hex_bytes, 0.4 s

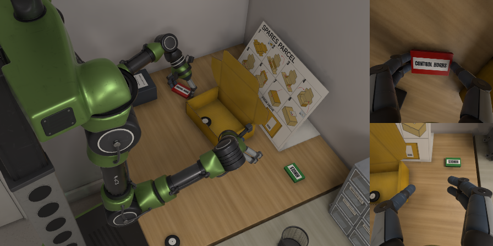R 214 1205 861, 57 73 38, 55 0 -83, 64, tips 0 -41 146, 12 40 146, -12 40 146. L -11 1345 1262, 3 100 6, 80 1 -60, 75, tips 0 46 145, 12 -46 147, -12 -47 146. Base. Camera 2121, 0 78 63, 100 0 0

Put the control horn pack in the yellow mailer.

8028008068008008007DF80080080080080080080080080080783163880082E82B87480080080080081D7F98008147F7800800800
